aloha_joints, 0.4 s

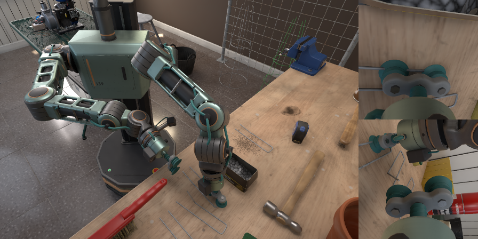R joints 93 -12 91 71 18 38 13, 621 309 86, 71 67 -20, 15 13 98, 40. L joints 121 -6 -53 70 -53 -33 -32, 666 427 -1, 20 16 -97, 75 61 26, 40. Torso joints 506. Camera 976 326 614, -72 -2 -69, -2 100 0
[2.103, -0.112, -0.923, 1.221, -0.919, -0.572, -0.553, 1.00, 1.618, -0.210, 1.583, 1.236, 0.312, 0.663, 0.228, 1.00, 0.506]

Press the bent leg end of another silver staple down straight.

[2.066, -0.022, -0.872, 1.055, -0.892, -0.664, -0.474, 1.00, 1.617, -0.204, 1.580, 1.233, 0.304, 0.641, 0.222, 1.00, 0.506]
